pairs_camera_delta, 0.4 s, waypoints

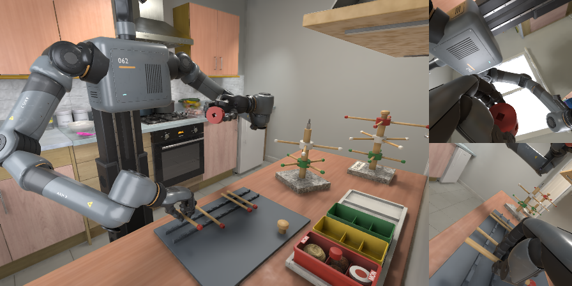R -95 219 660, 20 87 45, 70 -45 56, 2, tips 16 38 123, 24 56 125, 6 57 124, -13 42 57. L 7 -90 709, -44 42 -79, 89 34 -31, 46, tips 16 -15 123, 26 -77 125, 6 -77 124, -14 -43 56. Base. Camera 474, 0 -95 -30

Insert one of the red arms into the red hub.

R: position x=+30 y=-64 z=-26 rotation rx=+8.6 ry=-5.8 rz=-13.0 grip=-2 thumb thumb_x=+6 thumb_y=+36 thumb_z=-20 index index_x=-2 index_y=-24 index_z=-11 middle middle_x=+0 middle_y=-19 middle_z=-11 ring ring_x=+0 ring_y=+0 ring_z=+0 | L: position x=+0 y=+0 z=+0 grip=-15 thumb thumb_x=+4 thumb_y=-41 thumb_z=-13 index index_x=-2 index_y=+23 index_z=-5 middle middle_x=+0 middle_y=+22 middle_z=-7 ring ring_x=+0 ring_y=+0 ring_z=+0 | base forward=+0 left=+0 turn_left=+0.0
